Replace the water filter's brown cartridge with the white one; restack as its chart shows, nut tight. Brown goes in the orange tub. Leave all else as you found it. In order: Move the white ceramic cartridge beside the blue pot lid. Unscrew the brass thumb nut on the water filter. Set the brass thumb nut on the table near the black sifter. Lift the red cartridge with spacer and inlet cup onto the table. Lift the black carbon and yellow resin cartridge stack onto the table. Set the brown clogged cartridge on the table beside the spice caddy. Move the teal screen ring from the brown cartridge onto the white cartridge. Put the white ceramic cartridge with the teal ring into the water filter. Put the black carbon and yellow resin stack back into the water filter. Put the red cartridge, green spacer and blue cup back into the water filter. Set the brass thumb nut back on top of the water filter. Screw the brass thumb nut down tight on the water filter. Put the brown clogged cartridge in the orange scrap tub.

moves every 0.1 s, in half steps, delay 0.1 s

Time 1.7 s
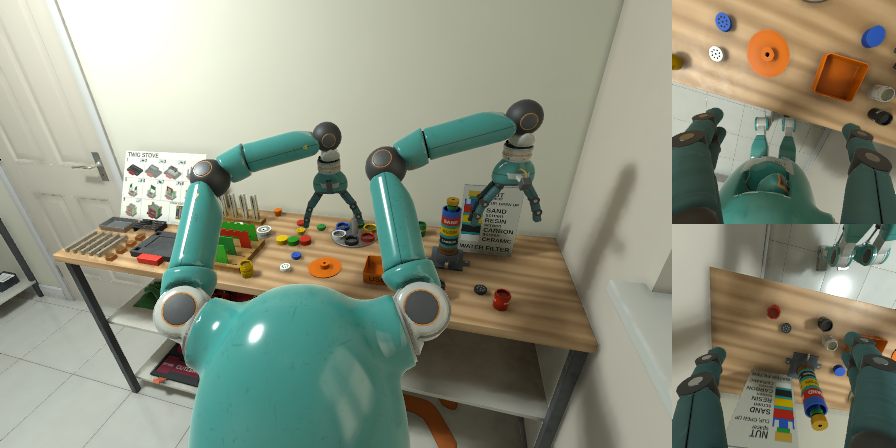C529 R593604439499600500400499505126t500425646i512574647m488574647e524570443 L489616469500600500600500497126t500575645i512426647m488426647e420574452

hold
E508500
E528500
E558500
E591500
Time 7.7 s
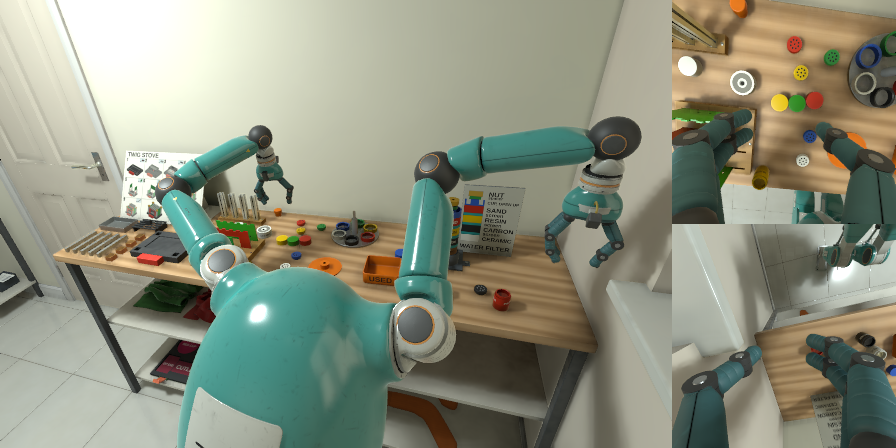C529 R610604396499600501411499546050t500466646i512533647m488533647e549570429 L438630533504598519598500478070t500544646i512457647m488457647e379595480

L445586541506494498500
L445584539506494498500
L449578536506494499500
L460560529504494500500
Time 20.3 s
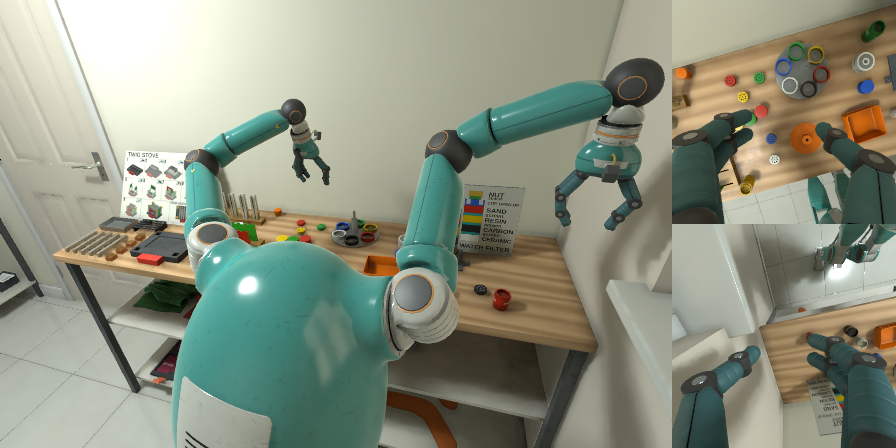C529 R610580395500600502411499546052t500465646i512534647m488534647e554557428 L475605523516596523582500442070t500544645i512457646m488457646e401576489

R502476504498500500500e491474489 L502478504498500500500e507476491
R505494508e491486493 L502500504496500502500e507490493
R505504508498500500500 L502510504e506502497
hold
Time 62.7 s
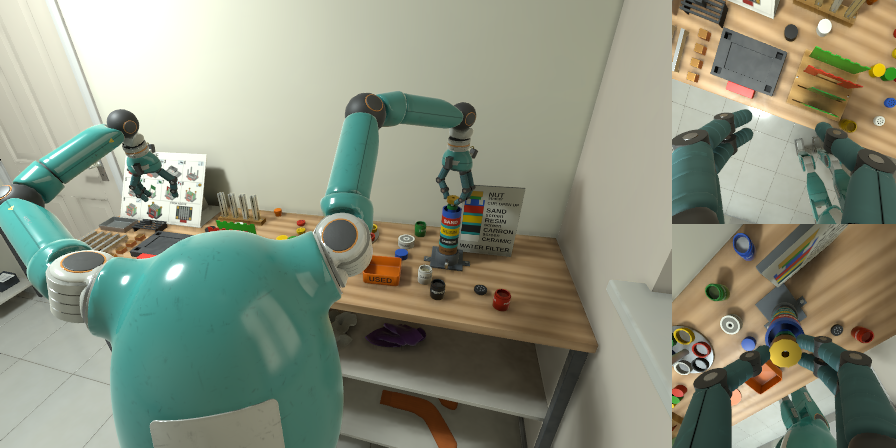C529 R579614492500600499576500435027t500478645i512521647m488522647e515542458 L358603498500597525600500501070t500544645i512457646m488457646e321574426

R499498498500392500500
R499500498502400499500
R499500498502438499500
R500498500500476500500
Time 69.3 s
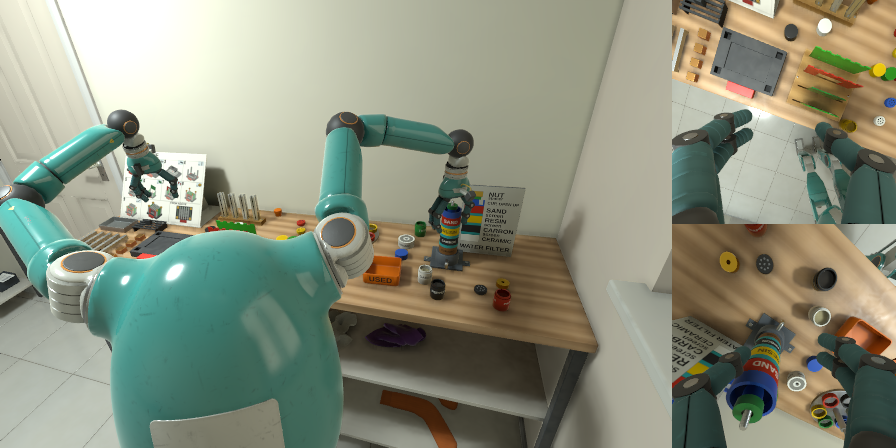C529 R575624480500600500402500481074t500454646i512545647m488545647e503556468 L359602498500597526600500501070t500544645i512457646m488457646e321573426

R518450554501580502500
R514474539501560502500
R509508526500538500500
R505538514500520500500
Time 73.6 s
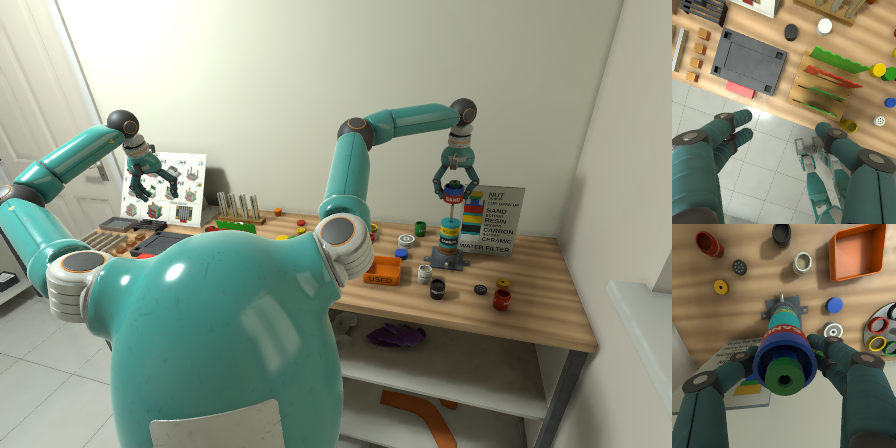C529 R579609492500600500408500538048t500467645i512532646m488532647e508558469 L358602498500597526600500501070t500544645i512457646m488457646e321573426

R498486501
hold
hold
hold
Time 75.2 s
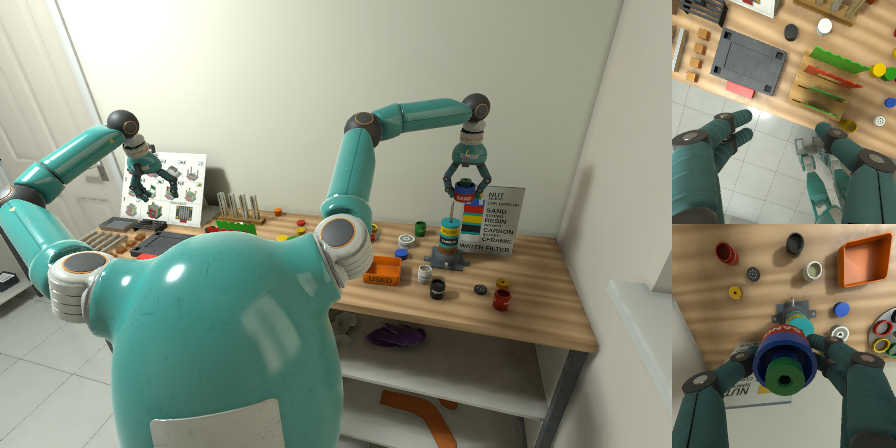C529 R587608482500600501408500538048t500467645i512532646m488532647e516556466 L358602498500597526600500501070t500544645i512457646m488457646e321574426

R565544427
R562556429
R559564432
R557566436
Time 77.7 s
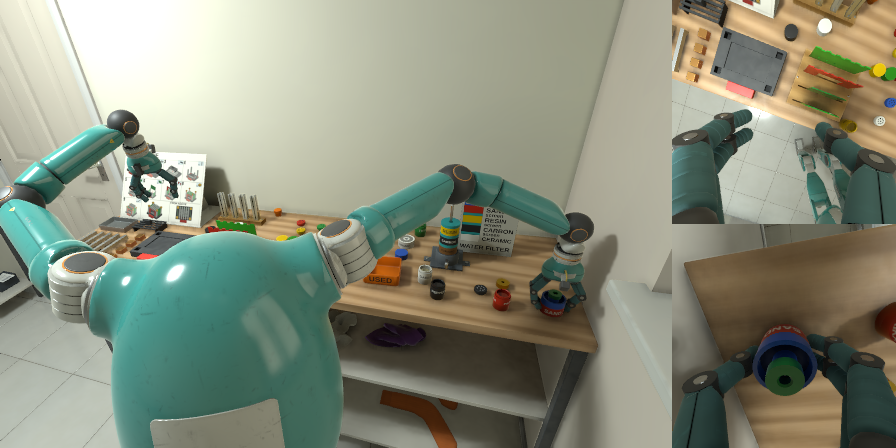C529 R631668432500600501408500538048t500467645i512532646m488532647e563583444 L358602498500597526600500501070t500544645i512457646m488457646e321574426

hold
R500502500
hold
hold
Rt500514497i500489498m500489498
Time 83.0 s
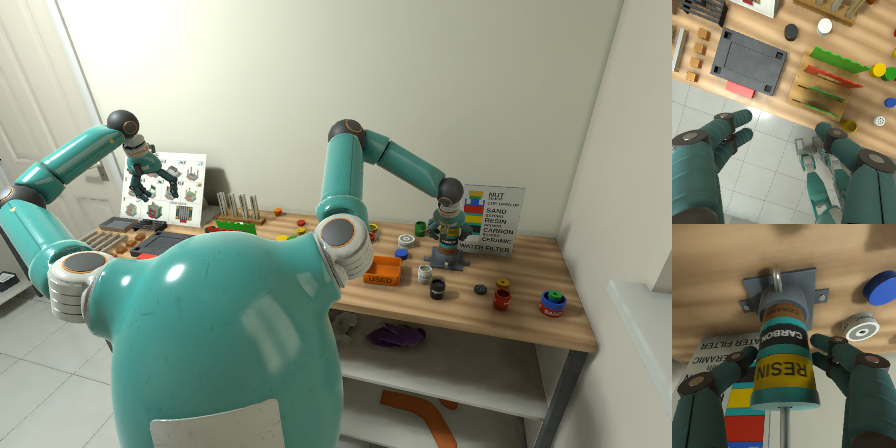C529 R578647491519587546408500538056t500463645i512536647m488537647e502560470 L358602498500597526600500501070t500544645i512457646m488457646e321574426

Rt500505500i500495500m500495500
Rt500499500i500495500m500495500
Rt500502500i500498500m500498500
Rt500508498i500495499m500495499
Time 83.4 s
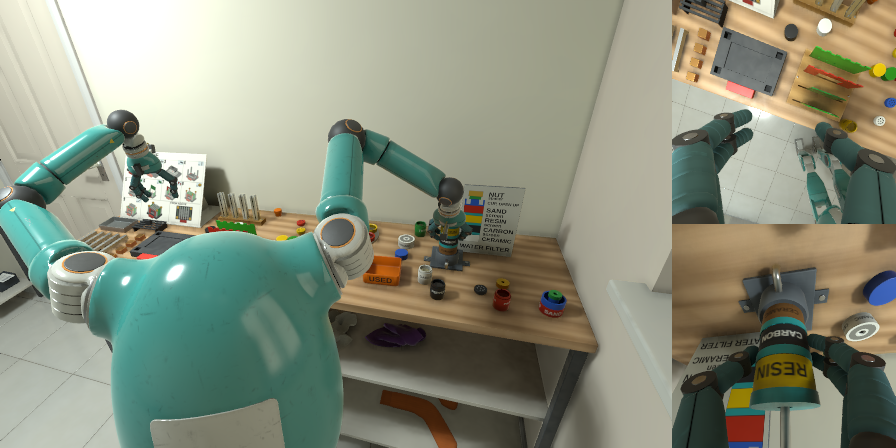C529 R578647491519587546408500538050t500465645i512532647m488533647e502560470 L358602498500597526600500501070t500544645i512457646m488457646e321574426

Rt500515497i500493498m500492498
Rt500515497i500491498m500491498
Rt500515497i500490498m500490498
Rm500489498
R500498500
R500488500
R500476500
R500464500e496474488
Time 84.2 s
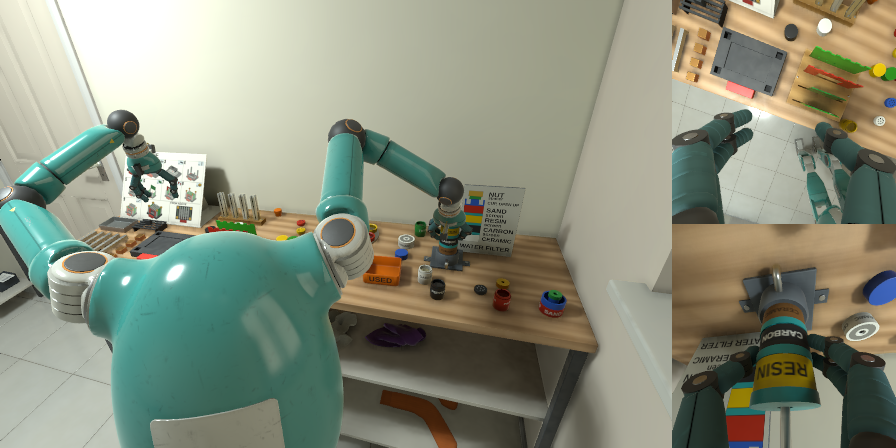C529 R578646491519587546408500538049t500467645i512532646m488533647e502559470 L358602498500597526600500501070t500544645i512457646m488457646e321574426

R500454500
R500440500
R498434501
R498430501
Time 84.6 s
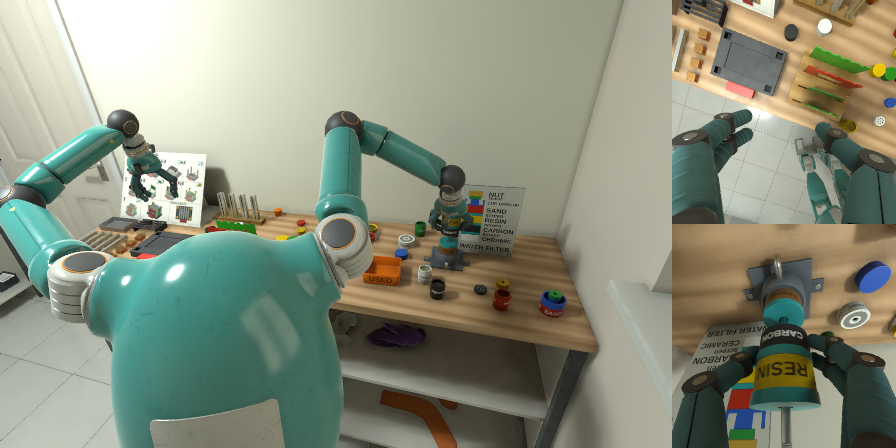C529 R578637491519587546408500538049t500467645i512532646m488533647e500553467 L358602498500597526600500501070t500544645i512457646m488457646e321574426

R498430501
R498430501
R498430501501498502500
R498434501
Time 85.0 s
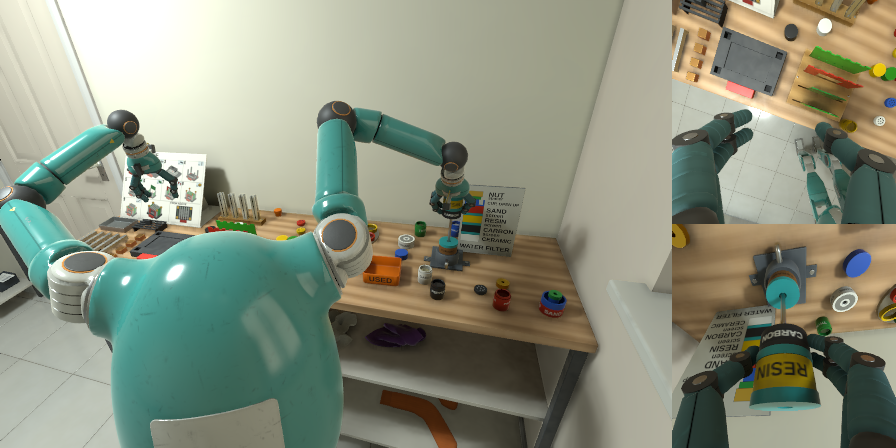C529 R578622491520587546408500539049t500467645i512532646m488533647e496547464 L359602498500597526600500501070t500544645i512457646m488457646e321574426

R498440501
R498452501
R500466500e496484488
R502484499
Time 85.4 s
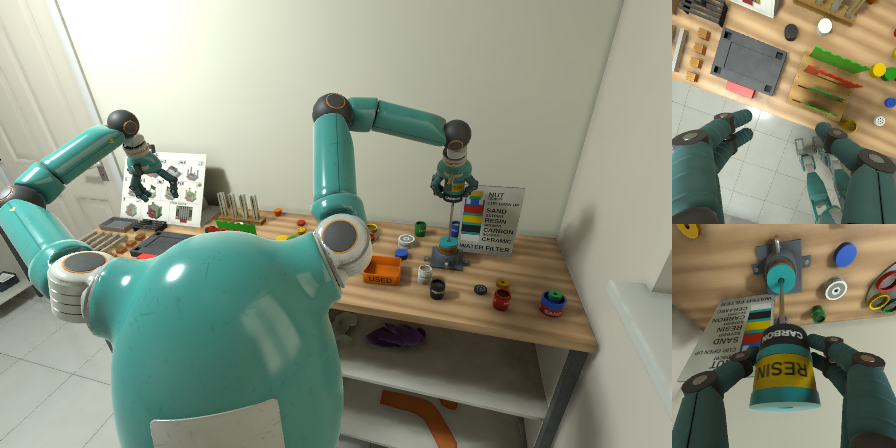C529 R578609491519587546407499538049t500467645i512532646m488533647e495542460 L358602498500597526600500501070t500544645i512457646m488457646e321574426

hold
hold
hold
hold
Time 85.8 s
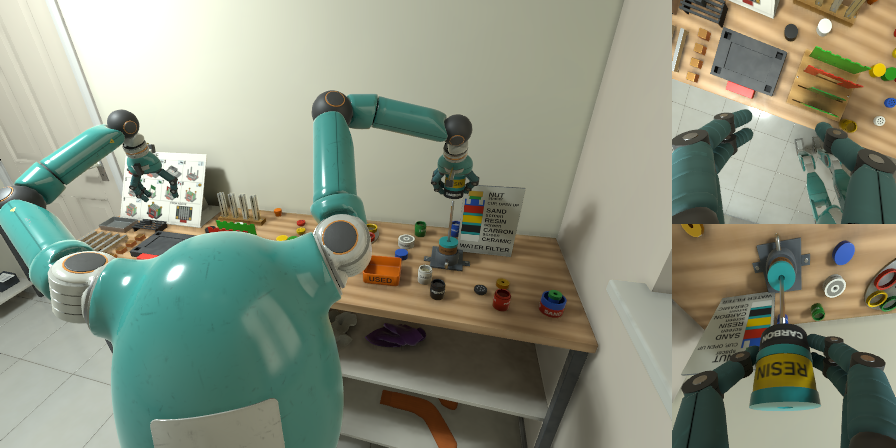C529 R578607491519587547407500538049t500467645i512532646m488533647e495541459 L358602498500597526600500501070t500544645i512457646m488457646e321574427

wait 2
R512498496
R527498490
R543502484
R553508481
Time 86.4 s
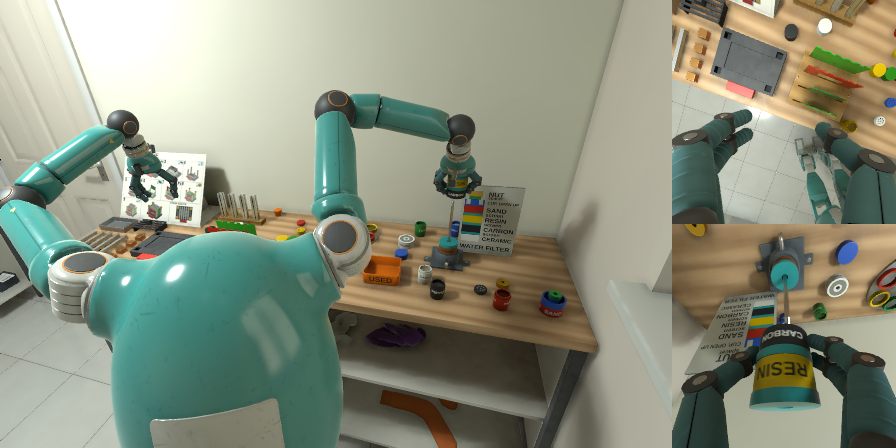C529 R581607490519587546407500538049t500467645i512532646m488533647e497541459 L358602498500597526600500501070t500544645i512457646m488457646e321574427

R562524479
R567544476
R567562476
R564570475
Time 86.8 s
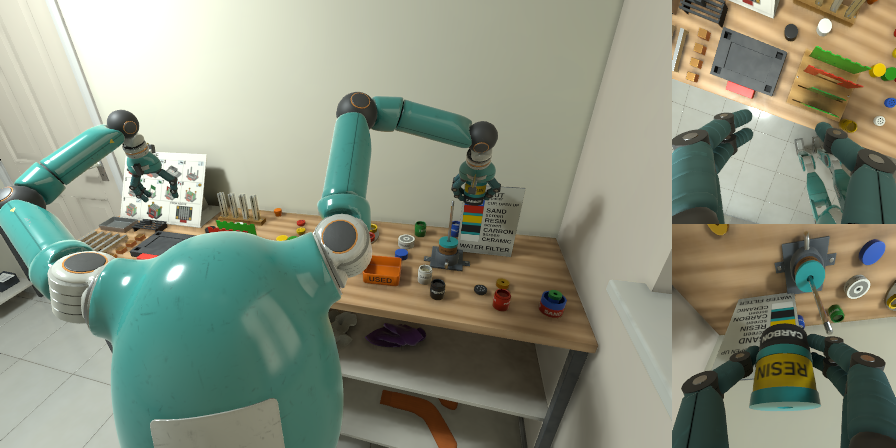C529 R595614485518587546407499538049t500467645i512532646m488533647e515545460 L358602498500597526600500501070t500544645i512457646m488457646e321574427

R562574476500502497500
R561576478
R561578478e576538489
R561578478
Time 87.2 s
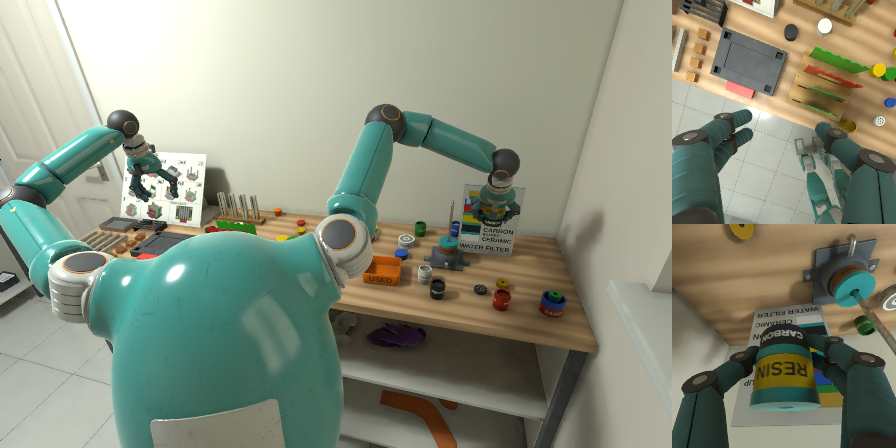C529 R607629481519587546408500538049t500467645i512532646m488533647e527552460 L358602498500597526600500501070t500544645i512457646m488457646e321574427

R561578475
R559576476
R556574478
R551572482
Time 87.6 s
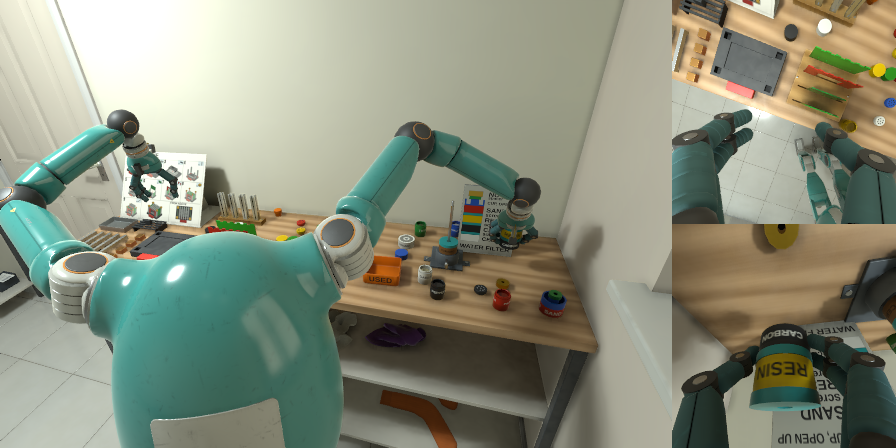C529 R621648476519586546407500538049t500467645i512532646m488533647e547565455 L359602498500597526600500501070t500544645i512457646m488457646e321575427

R535568487
R517560493
R505546496
R502534499
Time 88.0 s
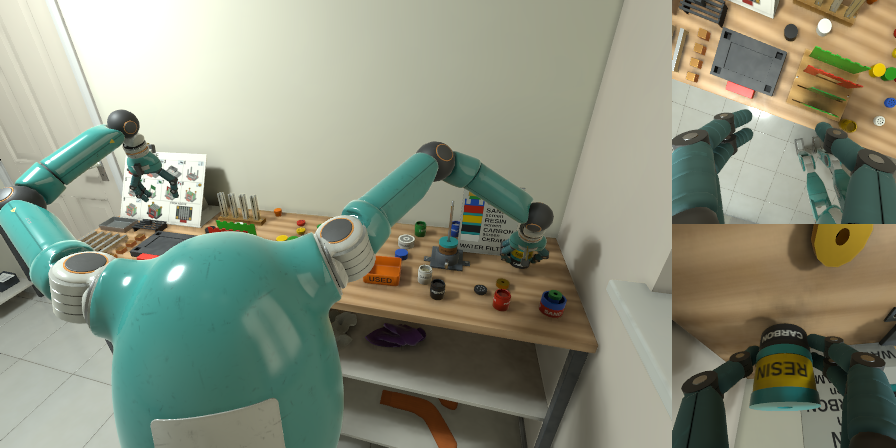C529 R628661474519586547407500538049t500467645i512532646m488533647e553572452 L359602498500597526600500501070t500544645i512457646m488457646e321575427

R500522500
R500516500
R499508498
hold
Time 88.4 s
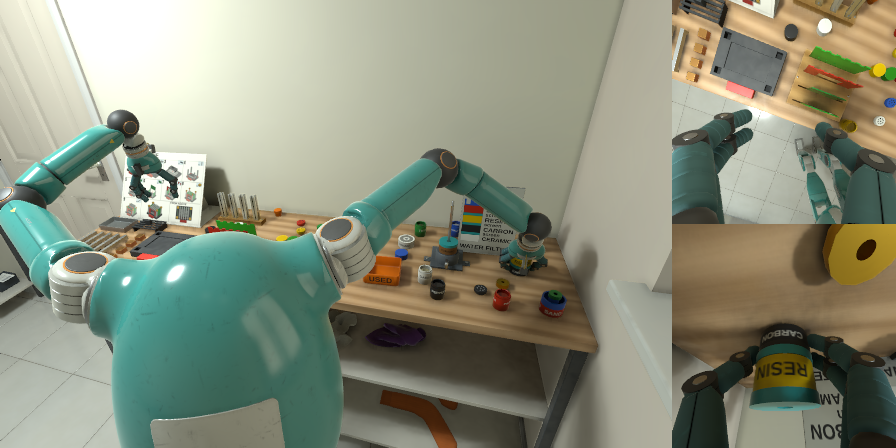C529 R628667474519586547407500538049t500467645i512532646m488533647e555576451 L358602498500597526600500501070t500544645i512457646m488457646e321575427

hold
hold
R500500500
R500502500
hold
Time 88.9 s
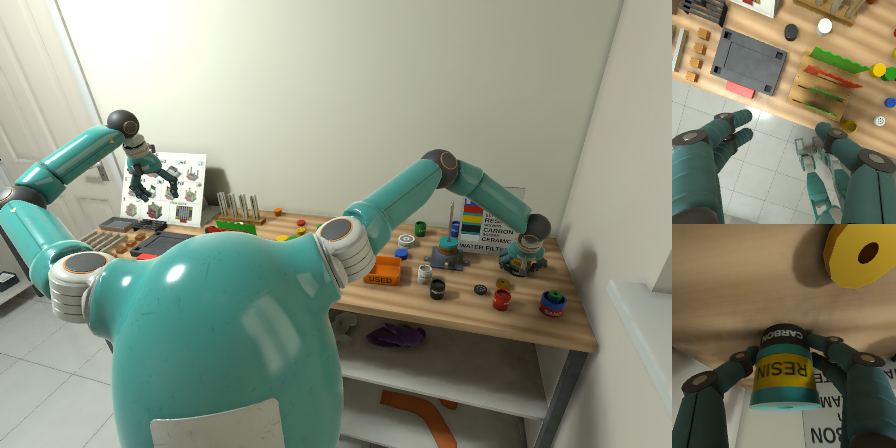C529 R628668474519586547407500538049t500467645i512532646m488533647e555576451 L358602498500597526600500501070t500544645i512457646m488457646e321575427

hold
Rt500510498i500492499m500492499
Rt500504500i500497500m500497500
R500498500t500499500i500501500m500501500
Rt500498500i500502500m500502500
Rt500497500i500503500m500503500
R499498498t500496500i500504500m500504500
R496490495t500489500i500511500m500510500
R494480489t500491500
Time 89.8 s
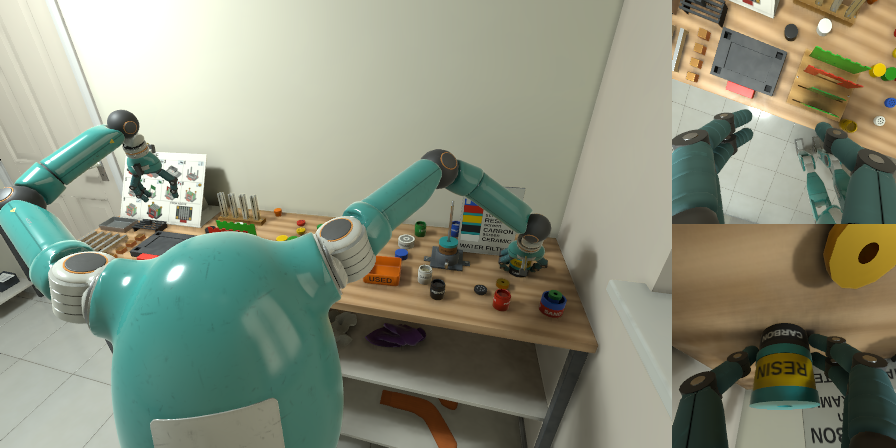C529 R628667473519586546408500538057t500462646i512536647m488537647e555575451 L358602498500597526600500501070t500544645i512457646m488457646e321575427

R491464482
R488450474
R486440468
R481438467
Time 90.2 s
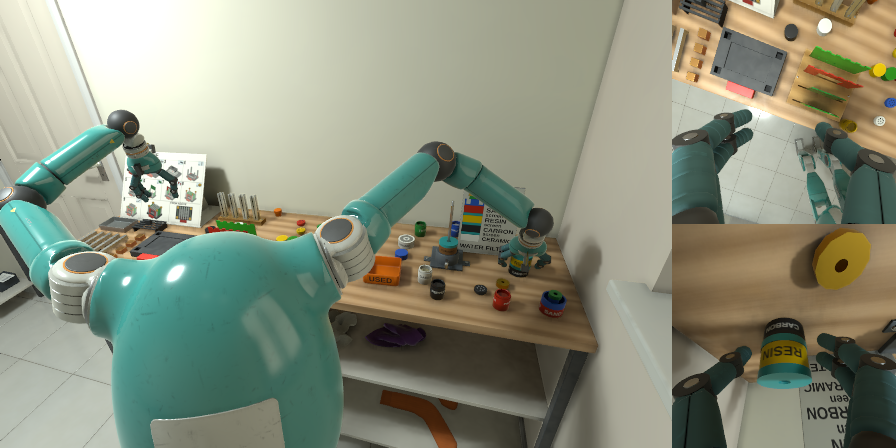C529 R626660470519586547408500538073t500455646i512544647m488544647e553570452 L358602498500597526600500501070t500544645i512457646m488457646e321575427

R472448479
R459462495
R441476511
R421484524
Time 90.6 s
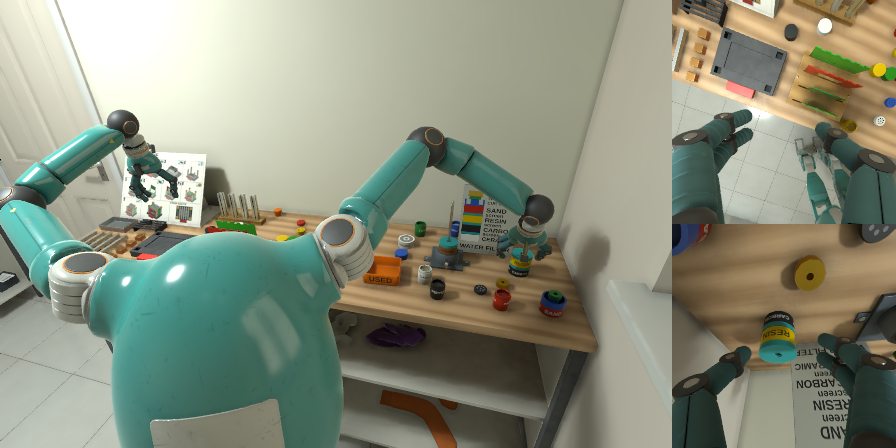C529 R619648465519586547408500538073t500454646i512545647m488545647e543560455 L358602498500597526600500501070t500544645i512457646m488457646e321575427

R408486531
R404486531e421460524
R404486531
R404486531
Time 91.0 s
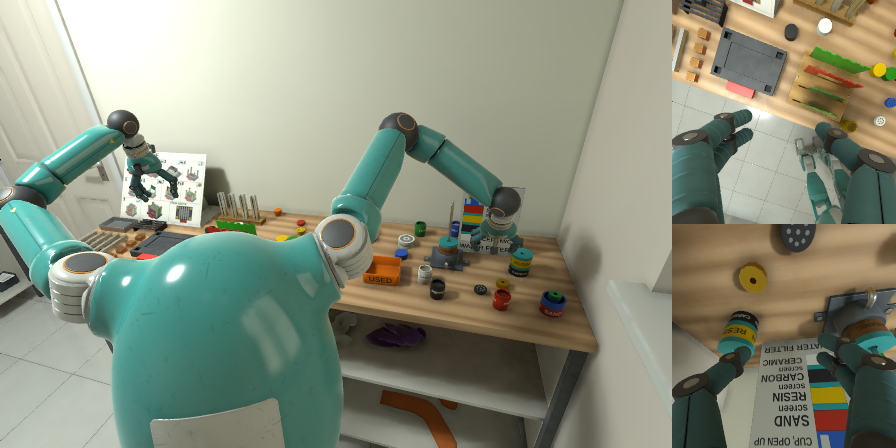C529 R601645471520586547408500538073t500454646i512545647m488545647e530554460 L358602498500597526600500501070t500544645i512457646m488457646e321575427

R407486532
R411488531
R428498531
R452512533
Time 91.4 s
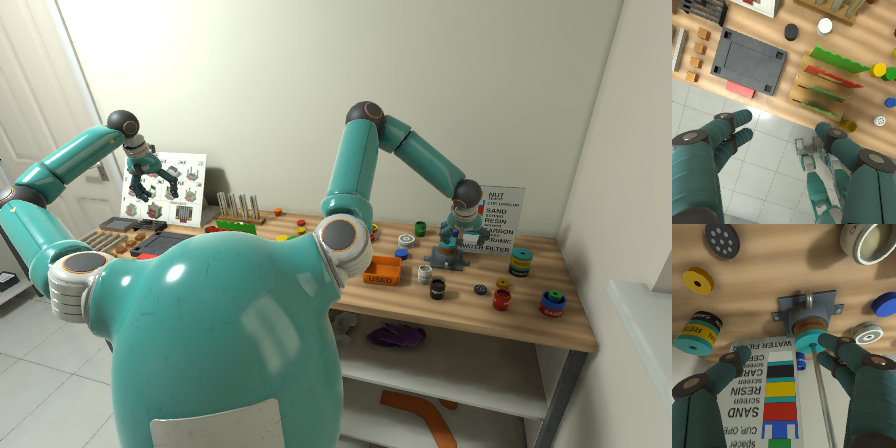C529 R581642477520586547408500538073t500454646i512545647m488545647e512548463 L358602498500597525600500501070t500544645i512457646m488457646e321574427

R479530538
R501544542e509530516
R510548537e521532515
R514542532
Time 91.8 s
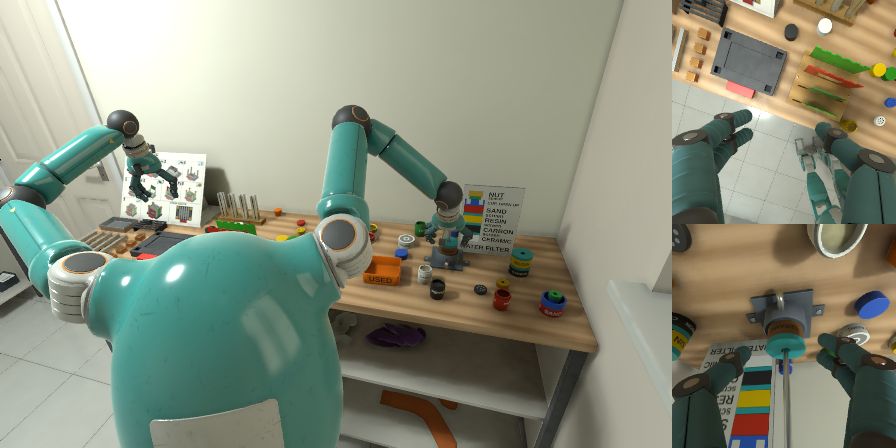C529 R575648485520586546408500538073t500454646i512545647m488545647e506552466 L358602498500597526600500501070t500544645i512457646m488457646e321574426

R511534524
R507524520
R506514511
hold
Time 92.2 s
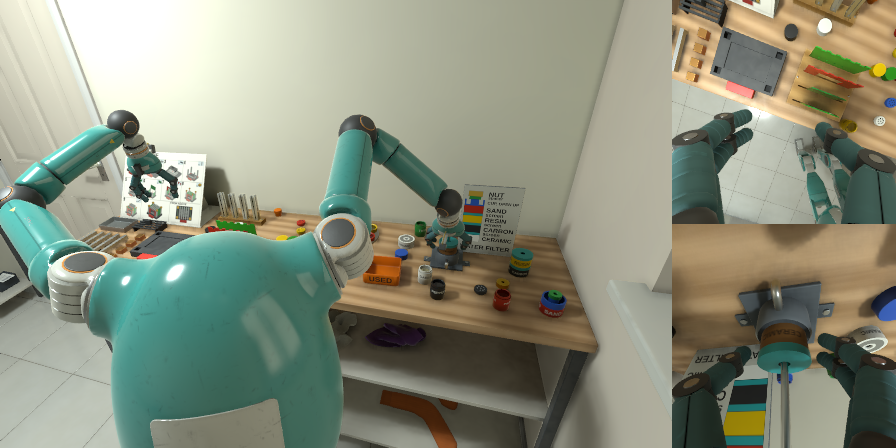C529 R578655491519586546407500538073t500454646i512545647m488545647e509558468 L358602498500597526600500501070t500544645i512457646m488457646e321574426

hold
hold
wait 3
R498500501t500505500i500495500m500495500
hold
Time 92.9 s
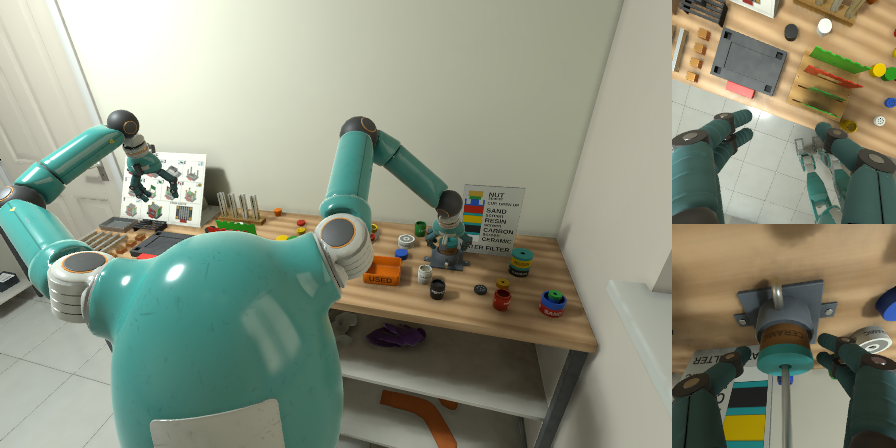C529 R578656491519586546408500538073t500454646i512545647m488545647e510558469 L358602498500597526600500501070t500544645i512457646m488457646e321574426

R498500501i500495500
Rt500505500i500495500m500495500
Rt500505500i500495500m500495500
Rt500505500i500495500m500495500
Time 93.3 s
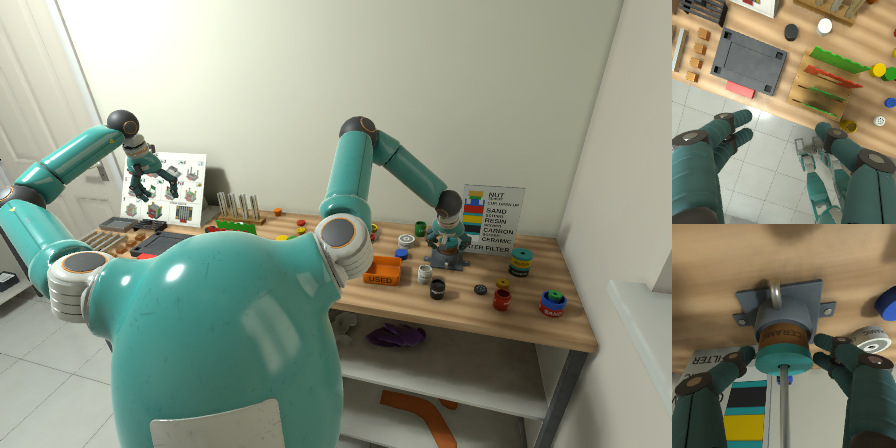C529 R578656491519586546408500538064t500459646i512540647m488540647e510558469 L358602498500597526600500501070t500544645i512457646m488457646e321574426

Rt500505500i500495500m500495500
Rt500505500i500495500m500495500
Rt500501500i500495500m500495500
Ri500495500m500494500
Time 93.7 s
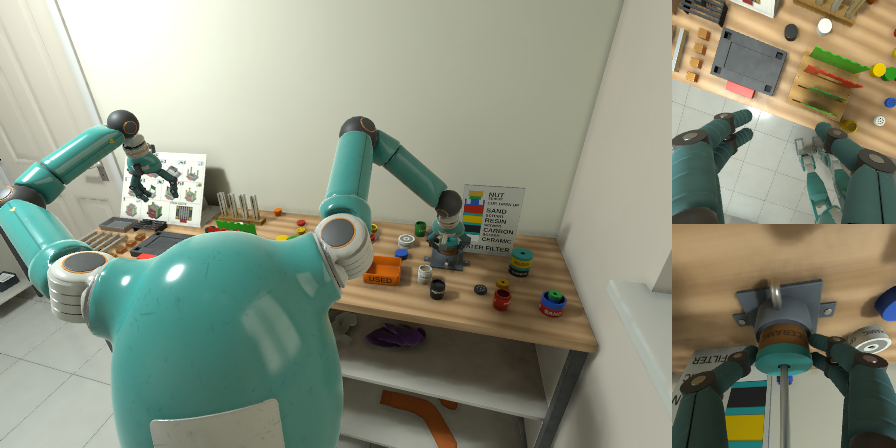C529 R578656491519586546408500538052t500465646i512534647m488534647e510558469 L358602498500597526600500501070t500544645i512457646m488457646e321574426

Rt500502500i500499500m500499500
Rt500516497i500490498m500490498
Rt500530491i500481495m500480495
Rt500538485i500473492m500472491
Rt500536485i500473491
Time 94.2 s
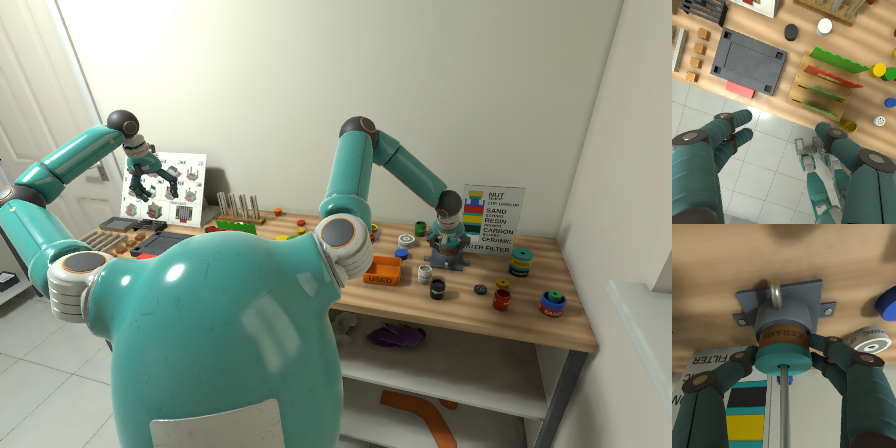C529 R578656491519586546408500538049t500466646i512532647m488532647e510558469 L358602498500597526600500501070t500544645i512457646m488457646e321574426

Rt500536485i500471491m500470490
R497498500
R497488500
R498476501
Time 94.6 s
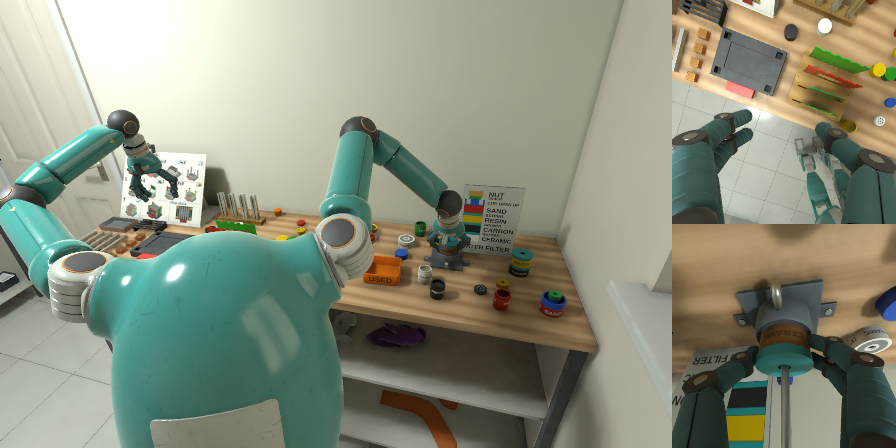C529 R578656491519587546408500538047t500468645i512531646m488532647e510558469 L359602498500597526600500501070t500544645i512457646m488457646e321574426

R498458501
R497444500
R497428500
R497422500
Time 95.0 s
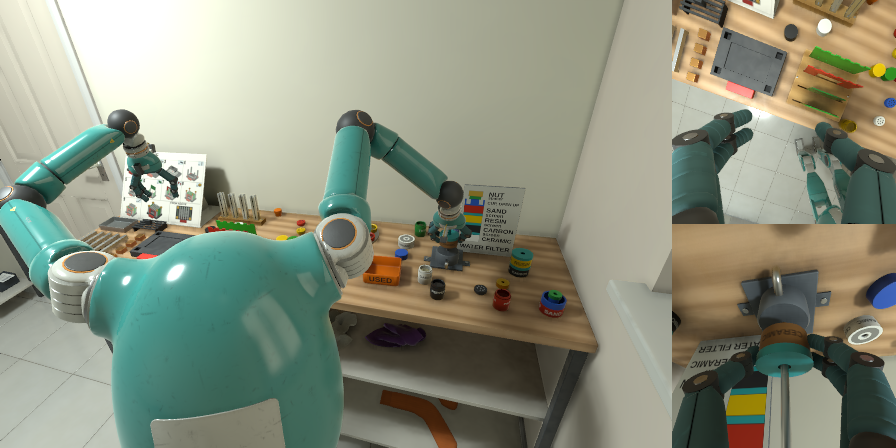C529 R578646491519587546408500538047t500468645i512531646m488532647e506552466 L359602498500597526600500501070t500544645i512457646m488457646e321574426

R497420500
R497420500e482458479
R496420501e481462474
R496420501e481464474
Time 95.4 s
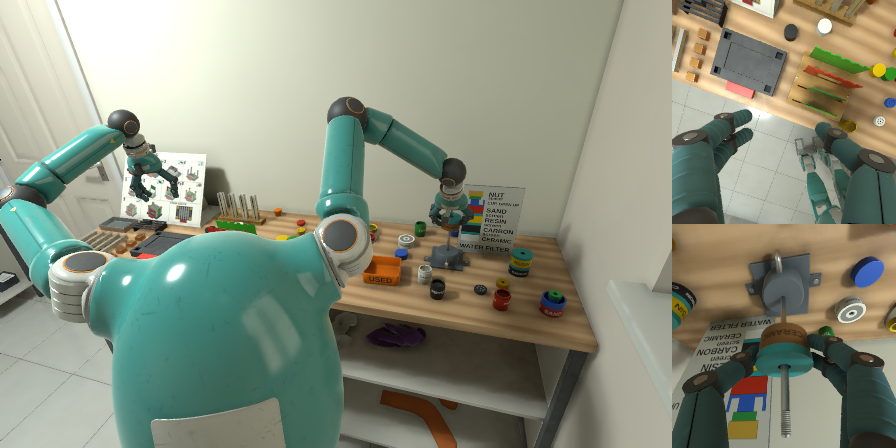C529 R578630491519587546408500538047t500468645i512531646m488532647e502543461 L359602498500597525600500501070t500544645i512457646m488457646e321574426

R496420501
R496424501
R496426501
R496432501
